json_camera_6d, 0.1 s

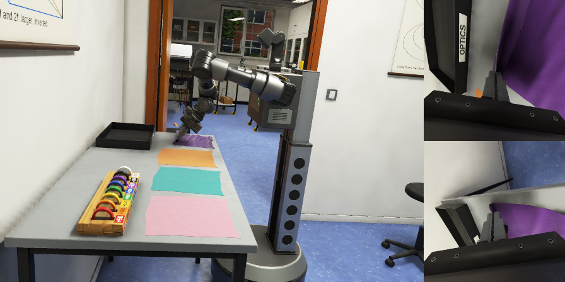R -175 -77 1963, -67 72 16, 74 64 20, 2. L -169 -24 1752, -67 73 16, 74 64 20, 2. Base. Camera 464, 9 -97 -25
{"right": {"position": [-0.175, -0.077, 1.963], "rotation": [-0.045, -0.253, 0.967, 0.740, 0.642, 0.202], "gripper": 0.002}, "left": {"position": [-0.169, -0.024, 1.752], "rotation": [-0.047, -0.250, 0.967, 0.743, 0.639, 0.201], "gripper": 0.002}, "base": [0.000, 0.000, 0.000]}

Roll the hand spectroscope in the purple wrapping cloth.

{"right": {"position": [-0.169, -0.069, 1.965], "rotation": [-0.044, -0.253, 0.967, 0.688, 0.694, 0.213], "gripper": 0.003}, "left": {"position": [-0.163, -0.016, 1.754], "rotation": [-0.055, -0.251, 0.966, 0.691, 0.690, 0.218], "gripper": 0.004}, "base": [0.000, 0.000, 0.000]}
